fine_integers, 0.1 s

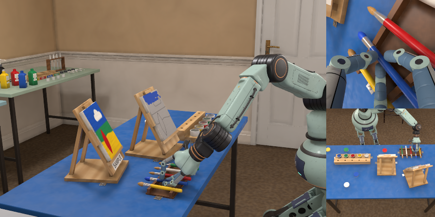R 575 411 31, 68 -18 -71, -69 17 -71, 12, tips 0 -14 146, 13 7 146, -12 7 146. Base. Camera 427 1634 608, 12 -96 -25, -99 -12 -1
57513,41100,3068,-15591,20057,-8380,1185,0,-1367,14601,1277,722,14598,-1170,658,14597,0,0,0

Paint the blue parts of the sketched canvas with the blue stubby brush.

57517,41108,4592,-15590,20059,-8372,0,0,-1017,14476,850,547,14438,-813,422,14436,-18,1,0
